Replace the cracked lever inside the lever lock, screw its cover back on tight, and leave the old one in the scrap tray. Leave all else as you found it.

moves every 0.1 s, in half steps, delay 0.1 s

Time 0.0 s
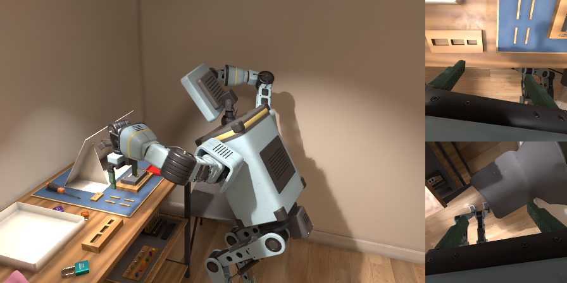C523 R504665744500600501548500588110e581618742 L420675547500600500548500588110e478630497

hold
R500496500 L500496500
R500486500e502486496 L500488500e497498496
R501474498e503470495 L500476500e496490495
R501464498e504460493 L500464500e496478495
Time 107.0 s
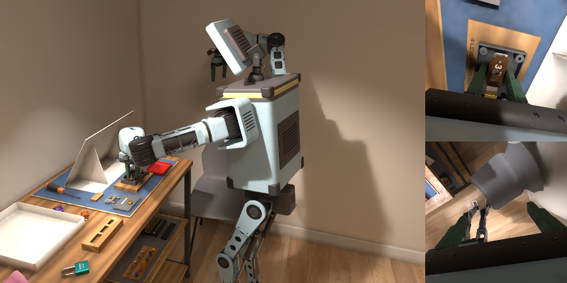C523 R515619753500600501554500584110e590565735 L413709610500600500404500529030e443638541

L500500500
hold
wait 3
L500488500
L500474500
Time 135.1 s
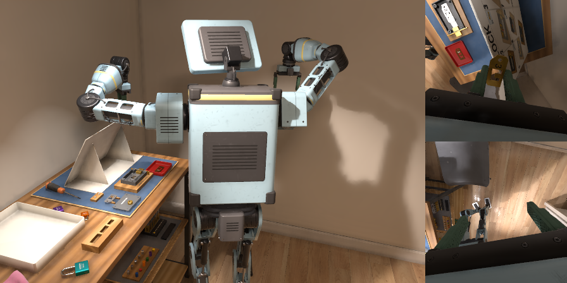C523 R602619704500600500599500512110e637564635 L392639660500600499433500575029e379616593

B490478572
B490478575
B491478575
B491478572
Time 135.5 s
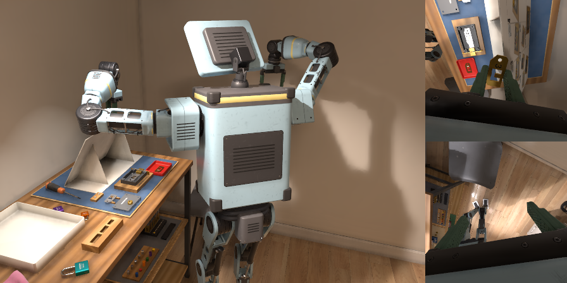C523 R584619715500600500594500534110e633564656 L389639626500600500419500558029e391616557

B491479568
B492481562
B493484554
B494487544
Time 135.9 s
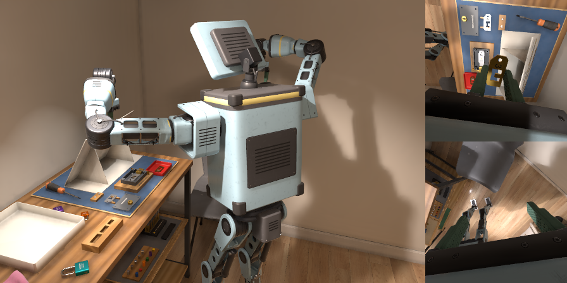C523 R565619723500600500585500553110e625564675 L393639594500600500408500540029e410616528

B496490533
B497493522
B498497510
hold
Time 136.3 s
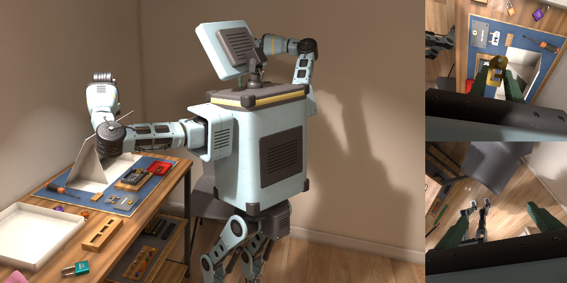C523 R555619725500600500579500562110e620564684 L397639579500600499404500529029e422616514

hold
hold
hold
hold
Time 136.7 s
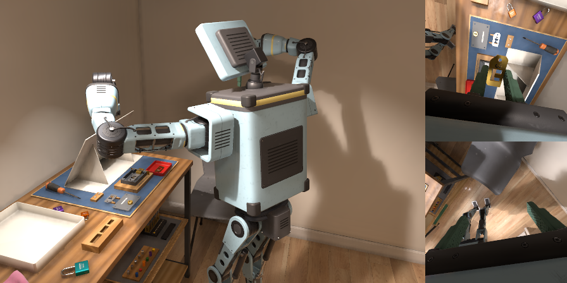C523 R554619725500600501578500562110e620564684 L397639578500600499404500529029e422616514

hold
hold
hold
L507518513
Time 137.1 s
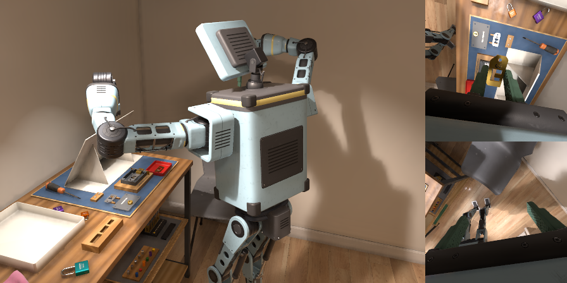C523 R555619725500600501578500562110e620564684 L398639578500600499404500529029e422616514

L517540529
L523560543
L526574554
L530580560503500499500
